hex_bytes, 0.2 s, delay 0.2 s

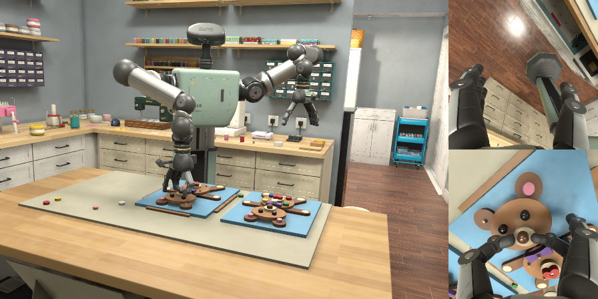R -134 412 1273, 1 100 -1, -62 1 78, 23, tips 0 -22 128, 23 78 145, 0 19 130, -23 77 145. L 342 191 1663, 0 100 0, -95 0 -31, 126, tips 0 76 145, 23 -74 147, 0 -74 147, -23 -74 147. Base. Camera 1324, 1 19 98, 100 -4 0

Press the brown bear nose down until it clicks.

8137FF7EB800800800CAA8008008008008407D68008008008008427CF800800800800800800000800800800800800800800800800800800800800800800
